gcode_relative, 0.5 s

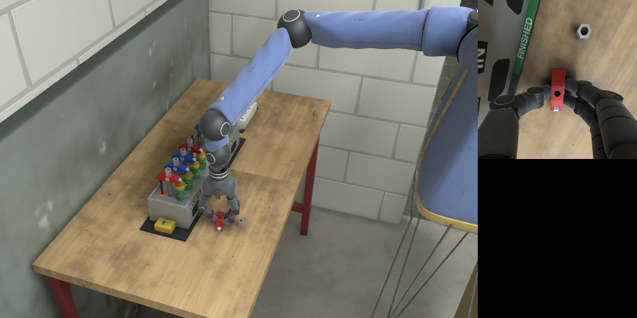R 743 46 21, 0 0 -100, -94 -34 0, 18, tips 0 -20 176, 15 20 178, -15 20 178. Base. Camera 251 1156 1162, 29 -75 -60, -93 -36 0

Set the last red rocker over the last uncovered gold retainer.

G91 G1 X16.7 Y-21.5 Z90.5 A0.2 B-0.2 C12.8 S3.1
